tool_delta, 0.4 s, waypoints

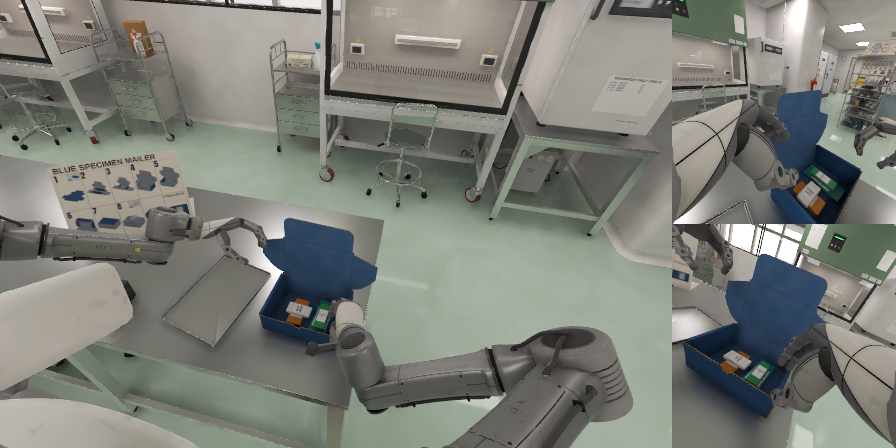R 13 745 450, -23 93 28, 15 -25 96, 39, tips 14 24 134, 25 79 135, 6 80 135, -11 80 131. L -211 655 618, 65 69 -32, -64 26 -72, 49, tips 13 -19 134, 25 -83 135, 6 -83 135, -11 -84 131. Base. Camera 894, 2 66 75, 100 -3 0

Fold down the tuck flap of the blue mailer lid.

R525502514499506506498t500499501i500501500m500499500r500498500 L489480468516515473501t500500500i500500500m500500500 B500500500
